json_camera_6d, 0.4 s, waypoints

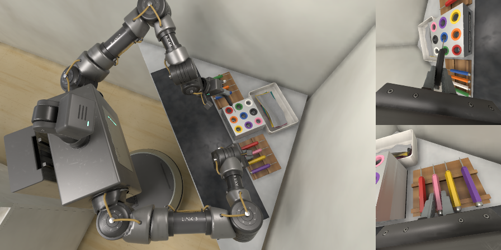R 279 136 1142, 70 0 71, 37 86 -36, 16. L 158 -134 1077, 73 12 67, -68 19 71, 16. Base. Camera 1969, -6 -35 -93
{"right": {"position": [0.279, 0.136, 1.142], "rotation": [0.613, -0.510, -0.603, 0.366, 0.860, -0.356], "gripper": 0.016}, "left": {"position": [0.158, -0.134, 1.077], "rotation": [0.040, 0.975, -0.219, -0.683, 0.187, 0.706], "gripper": 0.016}, "base": [0.000, 0.000, 0.000]}

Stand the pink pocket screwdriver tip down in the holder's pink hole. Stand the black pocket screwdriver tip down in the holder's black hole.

{"right": {"position": [0.279, 0.136, 1.142], "rotation": [0.613, -0.511, -0.603, 0.366, 0.860, -0.356], "gripper": 0.010}, "left": {"position": [0.172, -0.122, 1.063], "rotation": [-0.280, 0.956, 0.088, -0.612, -0.248, 0.751], "gripper": 0.010}, "base": [0.000, 0.000, 0.000]}
